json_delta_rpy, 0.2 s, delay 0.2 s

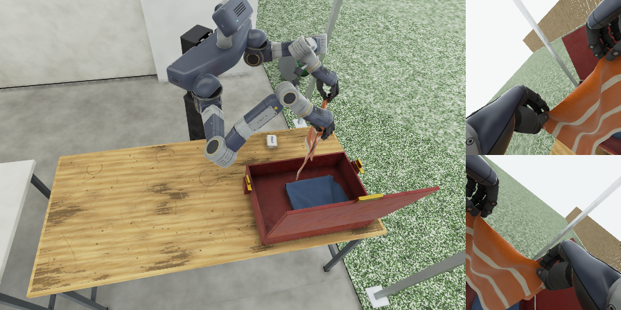R 561 -151 489, 22 10 -97, 89 39 24, 0, tips 20 45 121, 20 61 126, 4 56 125, -12 51 122, -28 53 109. L 512 41 488, 24 2 -97, -97 -6 -24, 0, tips 16 -48 121, 22 -61 126, 4 -57 124, -12 -53 122, -28 -55 109. Base. Camera 623 -936 1262, -29 53 -80, 86 52 3

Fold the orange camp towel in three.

{"right": {"position": {"x": 1.3, "y": 0.4, "z": -0.5}}, "left": {"position": {"x": 1.3, "y": 0.4, "z": -0.5}}}
